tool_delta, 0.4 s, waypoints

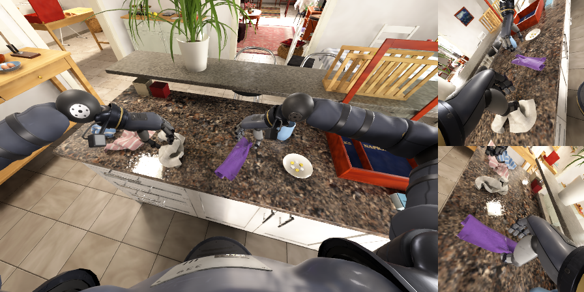R 107 428 359, 0 100 0, -81 0 59, 53, tips 15 13 125, 21 80 126, 4 81 126, -13 81 122, -28 83 109. L -188 381 314, 12 99 5, -89 13 -44, 25, tips 15 -27 125, 21 -67 126, 4 -67 126, -12 -68 122, -27 -69 109. Base. Head -6 52. Camera 545, 0 78 62, 100 0 0

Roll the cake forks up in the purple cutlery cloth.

R534540550499500493501t500500500i500500500m500500500r500500500l500500500 L511492528509503521500t500500500m500500500r500500500l500500500 B500500500
